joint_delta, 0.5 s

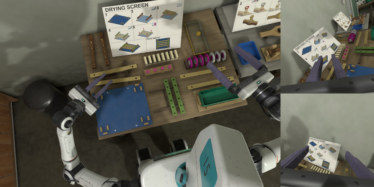R joints 35 81 13 142 -104 64 48, 445 -251 1227, 92 33 -22, 31 -94 -10, 128. L joints 27 44 5 115 -91 72 -39, 527 214 1069, 59 -73 -33, -80 -52 -28, 31. Torso joints 306. Base. Camera 213 131 1921, 24 -6 -97, -25 -97 -1

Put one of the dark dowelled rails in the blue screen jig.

R499498501500500501499500 L610465342398252462689501 B500500500
